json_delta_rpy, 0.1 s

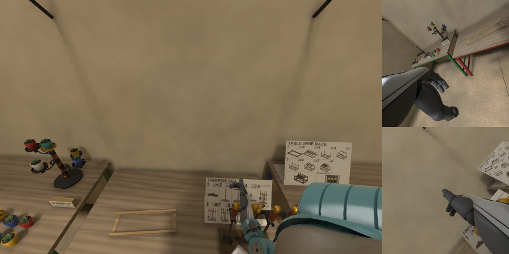R 297 -434 1129, 99 17 0, 17 -99 0, 0, tips 65 96 79, 23 81 105, 4 85 112. L 95 420 983, 0 0 -100, -100 0 0, 49, tips 15 -15 124, 21 -79 126, 4 -79 125. Base. Head -41 33. Camera 80 -58 1706, 64 -55 -54, -65 -76 0

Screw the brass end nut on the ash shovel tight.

{"right": {"rotation": {"roll": 0.0, "pitch": 0.0, "yaw": 0.6}}}
